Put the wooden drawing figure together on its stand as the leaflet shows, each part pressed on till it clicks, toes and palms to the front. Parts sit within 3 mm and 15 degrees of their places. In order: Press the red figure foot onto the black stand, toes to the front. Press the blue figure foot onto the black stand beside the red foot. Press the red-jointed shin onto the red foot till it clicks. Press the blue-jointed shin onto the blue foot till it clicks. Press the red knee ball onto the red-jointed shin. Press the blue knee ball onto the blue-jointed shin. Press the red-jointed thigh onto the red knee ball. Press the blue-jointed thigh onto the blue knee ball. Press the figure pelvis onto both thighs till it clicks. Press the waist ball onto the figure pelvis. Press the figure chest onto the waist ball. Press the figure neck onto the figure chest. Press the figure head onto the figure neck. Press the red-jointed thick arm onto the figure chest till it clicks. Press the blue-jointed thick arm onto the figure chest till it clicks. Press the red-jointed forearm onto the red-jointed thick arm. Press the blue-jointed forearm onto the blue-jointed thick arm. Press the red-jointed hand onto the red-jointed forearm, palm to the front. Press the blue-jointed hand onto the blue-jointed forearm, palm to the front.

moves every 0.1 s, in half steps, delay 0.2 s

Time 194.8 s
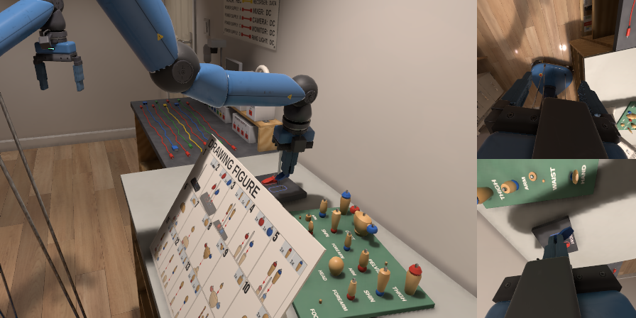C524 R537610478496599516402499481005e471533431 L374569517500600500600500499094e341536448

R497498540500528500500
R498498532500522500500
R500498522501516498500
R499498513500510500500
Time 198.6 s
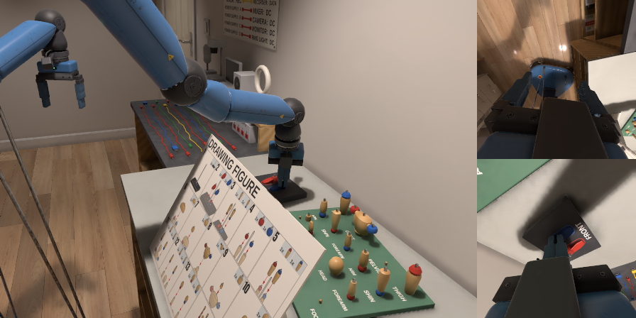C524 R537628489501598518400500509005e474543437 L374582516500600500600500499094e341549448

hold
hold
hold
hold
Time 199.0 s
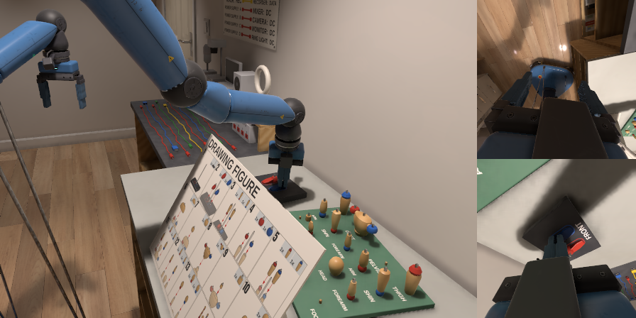C524 R537628489501598518400499509005e473543437 L374582517500600500600500499094e341549448

R501500498498500499500
R501496498498500499510
hold
hold
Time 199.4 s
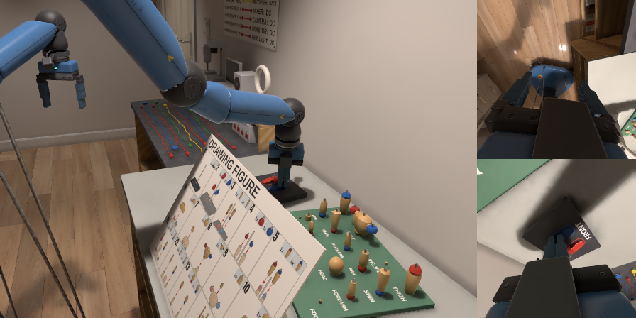C524 R537628489501598517400500509005e473544437 L374582517500600500600500499094e341549448

hold
hold
hold
hold
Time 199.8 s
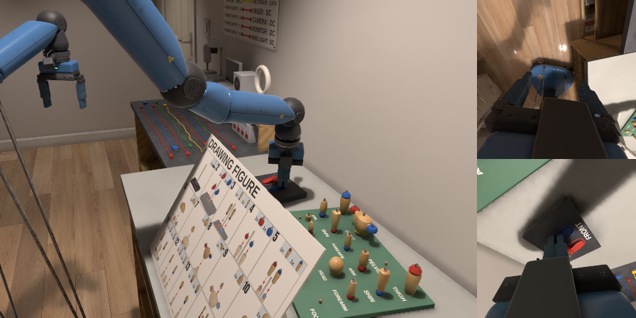C524 R537628489501599517400500509005e473543437 L374582517500600500600500499094e341549448

hold
R498498499
R498486499
R502472494498498499500
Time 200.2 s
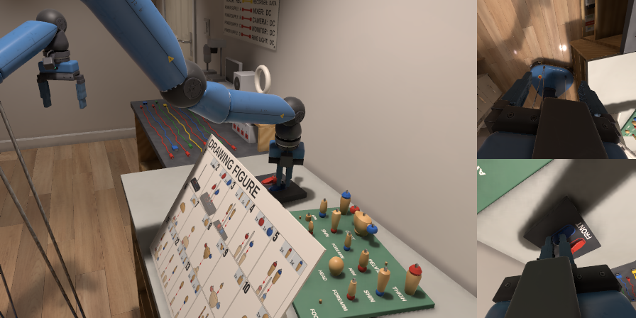C524 R537627488501599517400500509015e473544436 L374582517500600500600500499094e341549448

R512466475494492500500
R523468453488486502500
R533476433482480502500
R542482420478474500500
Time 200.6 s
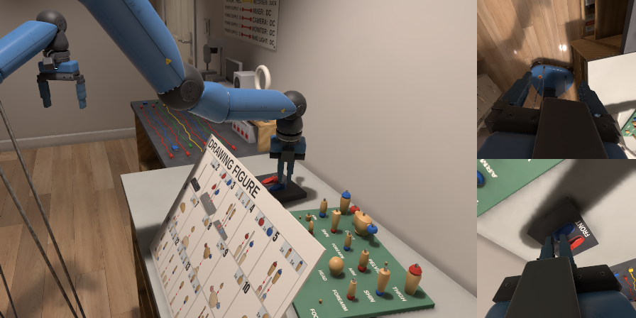C524 R539621485501599514400500505015e473544435 L374582517500600500600500499094e341549448

R545484414477472498500
R545484413477472498500
R545484414478472496500
R542484415478474496500
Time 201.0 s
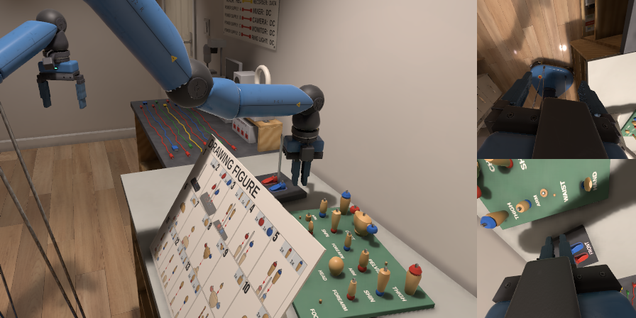C524 R548617467501600498401500485015e478542432 L374582517500600500600500499094e341549448

R542484420479474494500
R539484427481476493500
R531488443485482494500
R522492459489488496500
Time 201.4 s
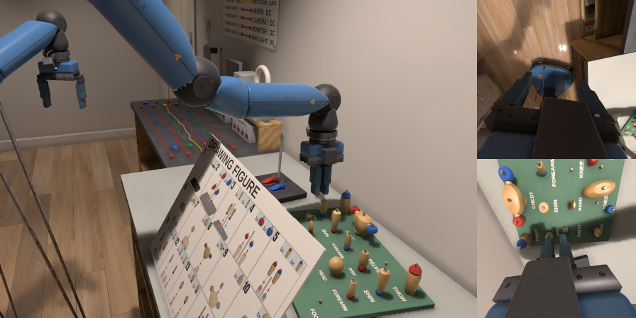C524 R557614449506598483406500465015e481541429 L374582517500600500600500499094e341549448

R515494474493492497500
R508496484496494499500
R506496491498496499500
R505498493
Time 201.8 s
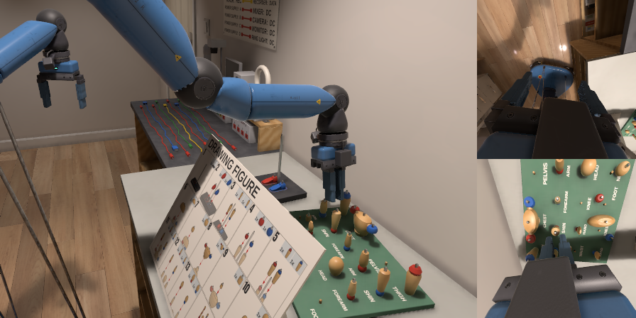C524 R562612441511597477410500457015e482541427 L374582517500600500600500499094e341549448

hold
hold
hold
hold
